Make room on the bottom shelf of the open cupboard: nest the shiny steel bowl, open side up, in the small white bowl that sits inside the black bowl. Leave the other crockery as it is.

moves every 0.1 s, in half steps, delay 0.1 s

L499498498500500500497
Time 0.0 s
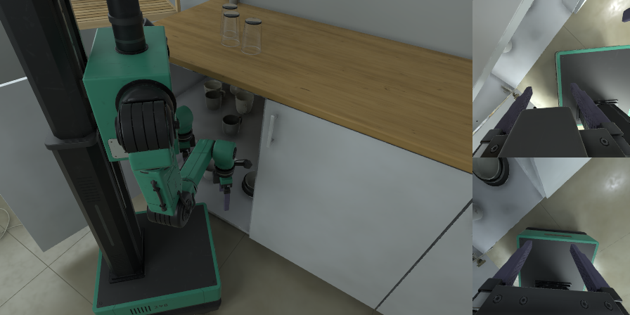C543 R497720431500600500520500402080e464648366 L458716471500600500520500402080e406616502

R505496493 L503496496501500497500
R512488484 L508492493503498494489
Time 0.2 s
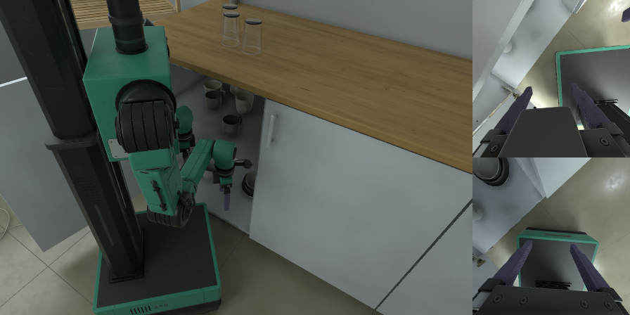C543 R497720430500600500520500402080e464648366 L458716470501600500520500402077e406616502

R522478470 L516486487507498487500
R535470456503500501500 L523478483510498481487
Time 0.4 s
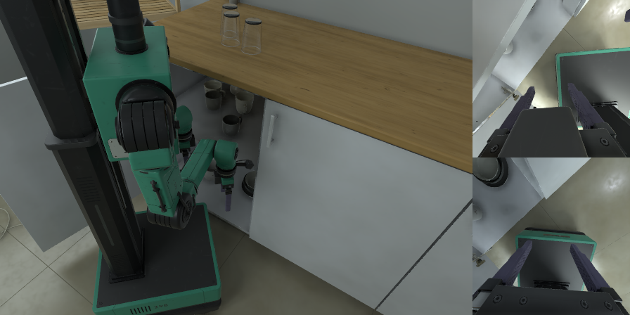C543 R499717427500600500520500402080e464648364 L460715469505600502521501402069e404616501

R545464444 L533468478514496476500
R549460439501500502500 L542458473519494472485
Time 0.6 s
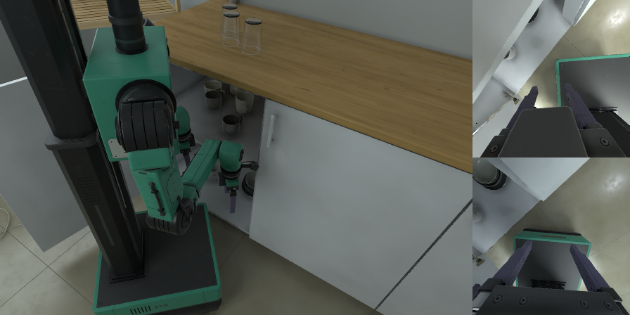C543 R504714421500600501520501402080e465648359 L463712467513599507522504403056e402617497

R551460438 L548450472521492471500
R551460438501500502500 L553442472522492470487
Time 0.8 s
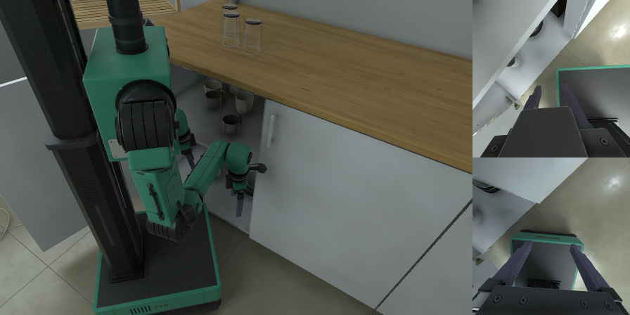C543 R510709415499600501520502402080e467647355 L468706464524596515526509404041e399620492

R549460439 L560434472524490473500
R547462443501500502500 L564426472526486477500
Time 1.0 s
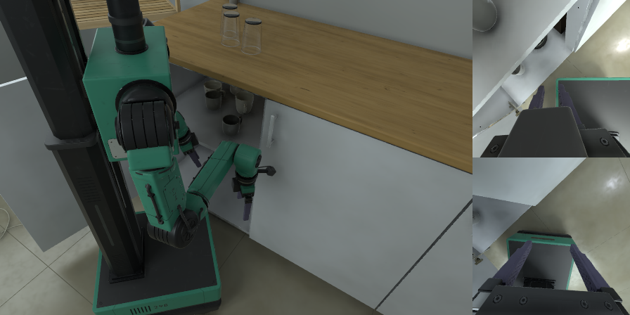C543 R516704407499600502520503402080e468646351 L477697460534590527532516407028e398624485

R539468454 L568420475527484483500
R529478469 L569418476528482489500
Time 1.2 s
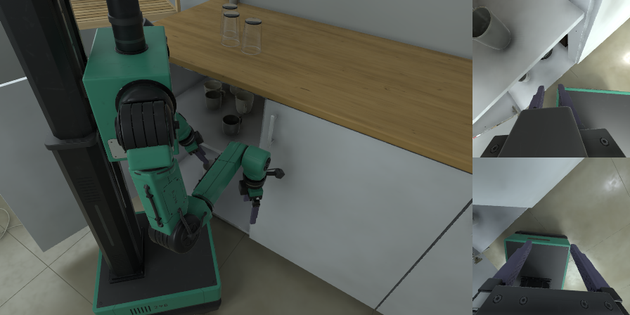C543 R519701403498600503520503402080e470646348 L482691458537586536537522410028e400631476

R516488483 L563422482526482493500
L554432487521484498500
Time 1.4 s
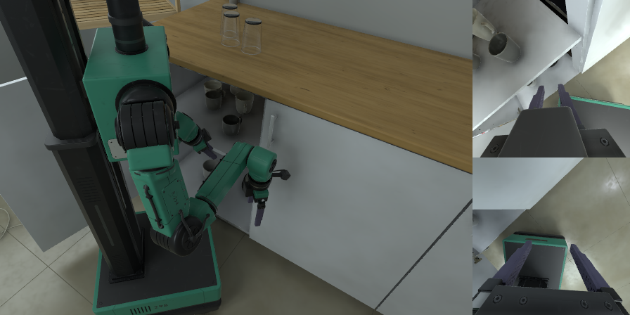C543 R521700401498600503520503402080e471645347 L489682456536581546544529415028e406637466

R499498498 L540446490514488501500
L526462493510492501500e533516444
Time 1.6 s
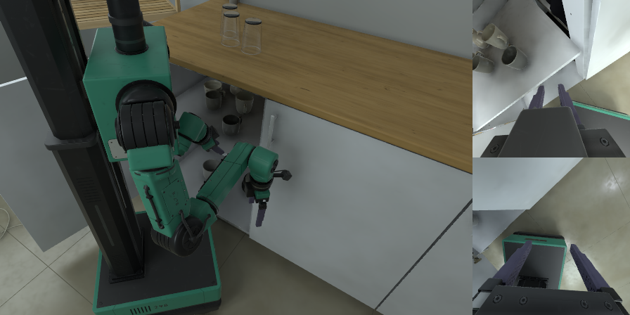C543 R522700401498600502520503402080e471645347 L494676455533578553548534419028e412641459

L512480498505494502500e514504458
L504492500
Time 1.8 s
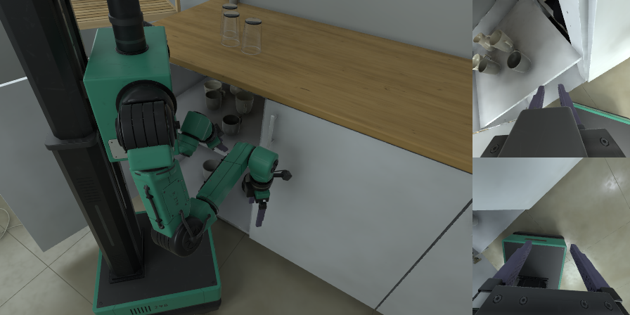C543 R522700400498600502520503402080e471645347 L495673454531577555550536421028e414642454

hold
hold
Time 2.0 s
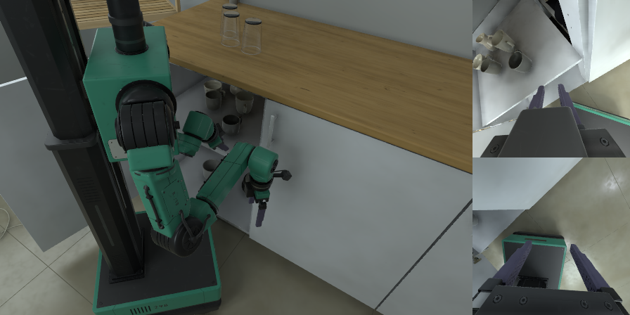C543 R522700400498600502520503402080e471645347 L496673454531577556550537421028e414642453

hold
R500500500 L497502499
R500506500e504504495 L497506499e498506501
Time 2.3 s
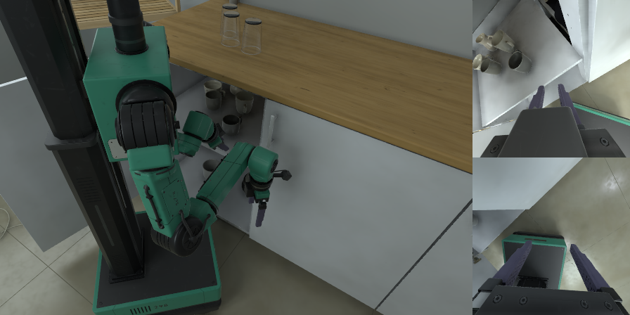C543 R522700401498600502520503402080e471645347 L496673454531577556550536421028e414642453

R498514501e504514495 L500514500e498514501
R500520500e501522497 L500520500e500522500
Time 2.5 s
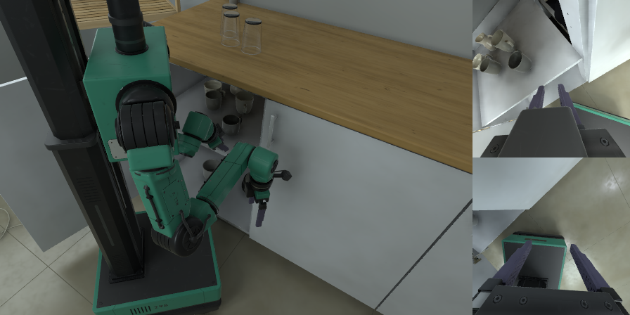C543 R521701401498600502520503402080e471646347 L495674454531577555550536421028e414643453

R500526500e500528500 L500526500e500528500
R500532500e500536500 L498532501e500536500
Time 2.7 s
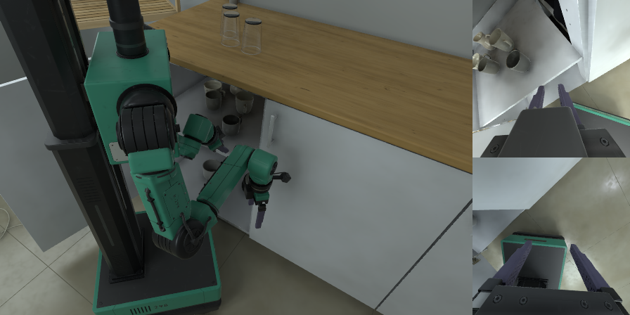C543 R522704401498600502520503402080e471649347 L496677454531577555550536421028e414646453

R500538500e500542500 L498540501e498540501
R500544500e500542500 L498546501e498542501
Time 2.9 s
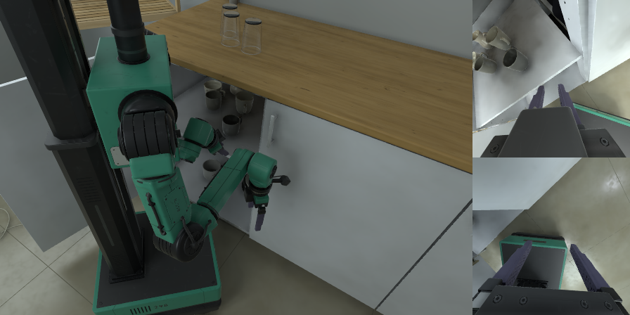C543 R522708401498600502520503402080e471654347 L496681454531577555550536421028e414651453

R500550500e499542498 L500550500e499540503
R498548501e499540498 L499546498e499540503
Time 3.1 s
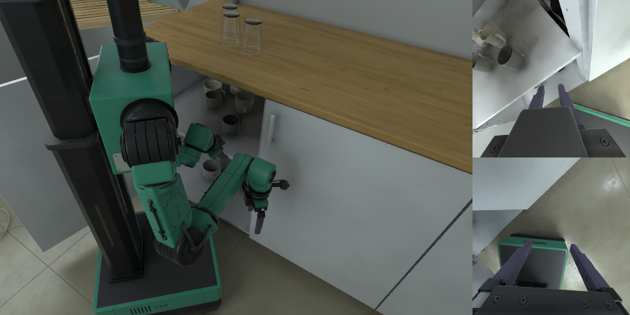C543 R522713401498600502520503402080e471658347 L496687454531577555550536421028e414655454

R497540499e499540498 L498540501e498540501
R499540498e498542501 L498540501e498540501
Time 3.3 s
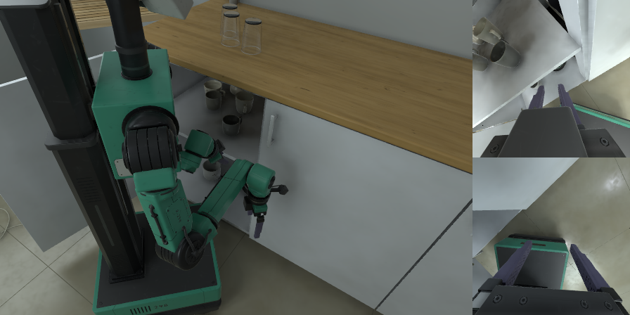C543 R522718401498600502520503402080e471663347 L496692454531577555550536421028e414660454

R500540500e498542501 L500540500e498540501
R498536501e500540500 L500538500e500540500
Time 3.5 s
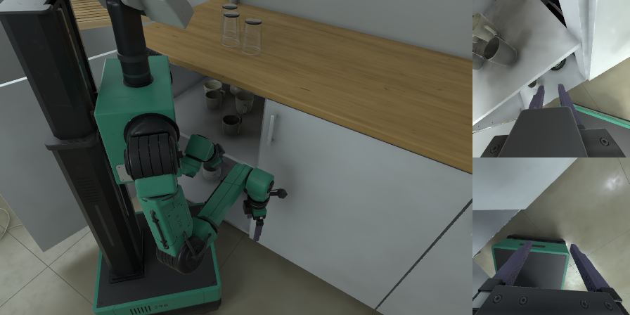C543 R522723400498600502520503402080e471667347 L496696454531577555550536421028e414664454

R498538501e502540499 L500538500e500540500
R500538500e500540500 L497538499e500540500
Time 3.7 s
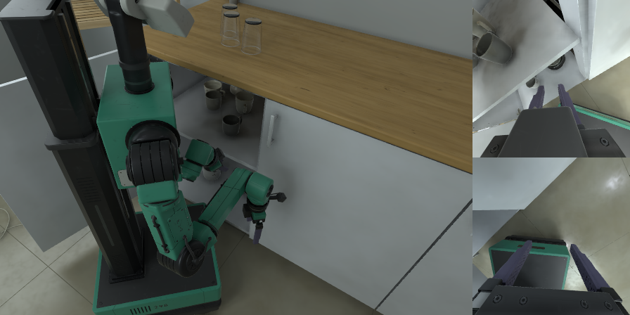C543 R521727401498600502520503402080e471672347 L496700454531577555550536421028e414668454

R500540500e500540500 L497540499e498540501
R500538500e500540500 L500538500e498540501
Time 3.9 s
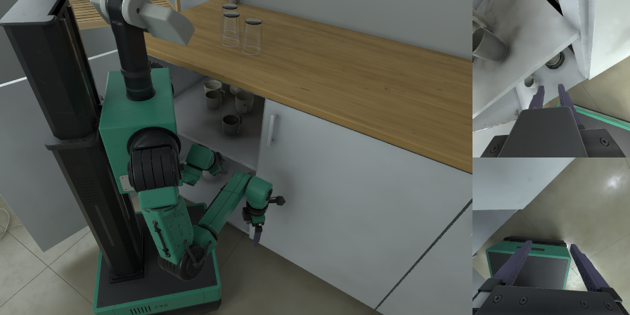C543 R522731401498600502520503402080e471676347 L495705454531577555550536421028e414673454

R500536500e500540500 L500538500e500540500
R500536500e500540500 L500536500e500540500
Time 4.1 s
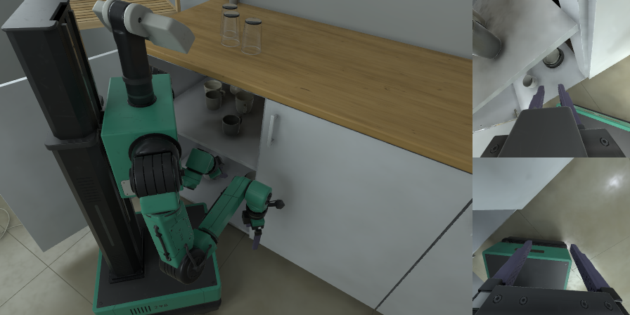C543 R522736401498600502520503402080e471680347 L496709454531577555550536421028e414677454

R498538501e500540500 L498538501e500540500
R498542501e500540500 L498540501e498540501
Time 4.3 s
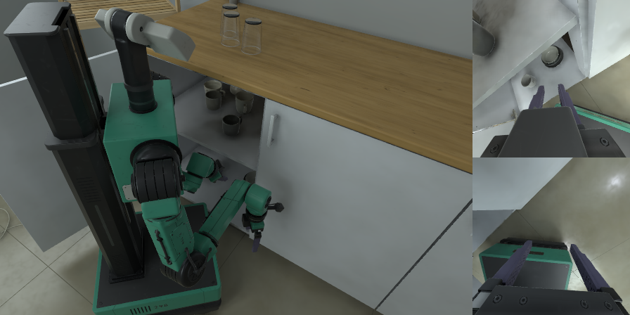C543 R522740401498600502520503402080e471685347 L496713454531577555550536421028e414682454

R500540500e500540500 L500542500e498540501
R500538500e500540500 L500540500e500540500
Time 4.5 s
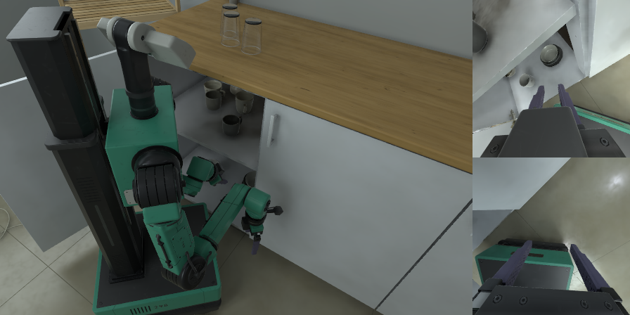C543 R521745401498600502520503402080e471689347 L495718454531577555550536421028e414686454

R500538500e500540500 L500538500e500540500
R500538500e499540498 L500536500e500540500
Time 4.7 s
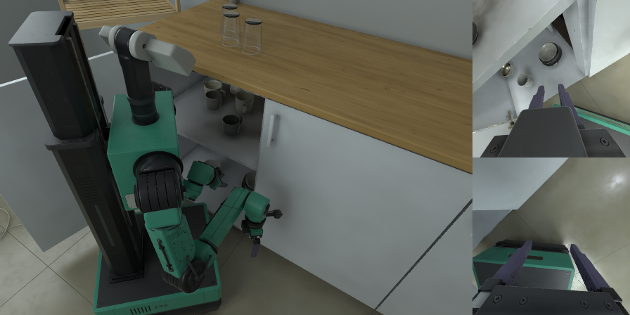C543 R522749401498600502520503402080e471693347 L496723454531577555550536421028e414690454

R500536500e499540498 L500536500e500540500
R499536498e500540500 L498538501e498540501
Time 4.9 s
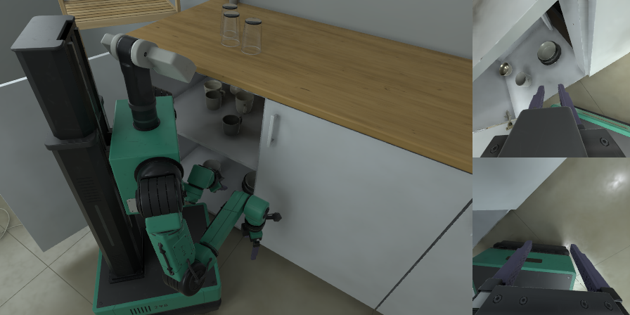C543 R522753401498600502520503402080e471698347 L496727454531577555550536421028e414695454

R499538498e500540500 L497538499e498540501
R498540501e500540500 L499540498e498540501
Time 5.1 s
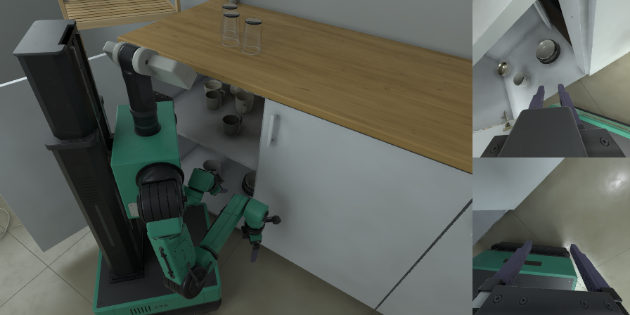C543 R522757400498600502520503402080e471702347 L496731454531577555550536421028e414699454

R498538501e500540500 L500538500e500540500
R500540500e500540500 L500540500e500540500
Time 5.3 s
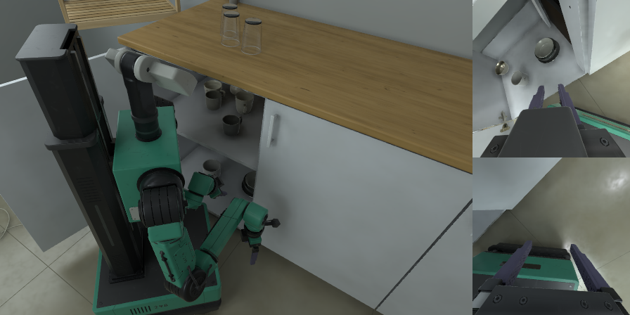C543 R521762401498600502520503402080e471707347 L495736454531577555550536421028e414703454

R500538500e500540500 L500538500e500540500
R500538500e500540500 L500538500e500540500
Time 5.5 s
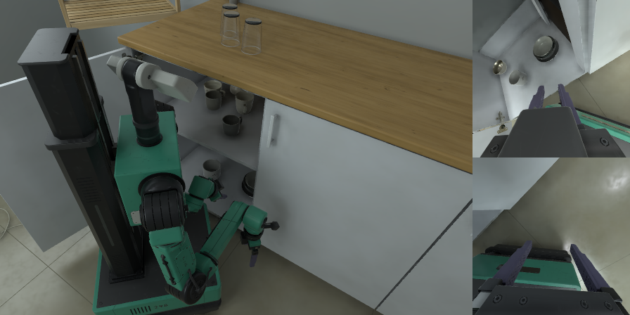C543 R521766401498600502520503402080e471711347 L496740454531577555550536421028e414708454

R500538500e500540500 L498538501e498540501
R500540500e500540500 L498540501e498540501
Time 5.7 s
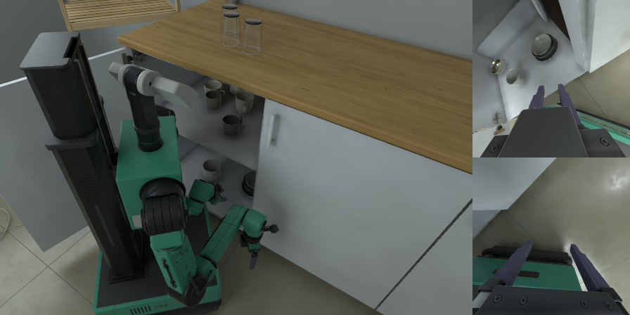C543 R522771401498600502520503402080e471715347 L496744454531577555550536421028e414712454

R500538500e500540500 L500538500e500540500
R500538500e500540500 L500538500e500540500
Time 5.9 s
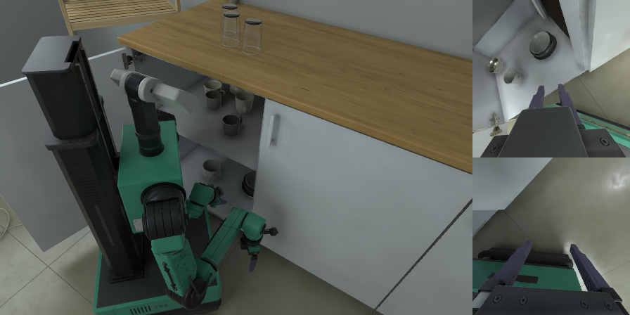C543 R522775401498600502520503402080e471720347 L495749454531577555550536421028e414717454

R500536500e500540500 L500538500e499540498
R498538501e500540500 L500538500e499540498
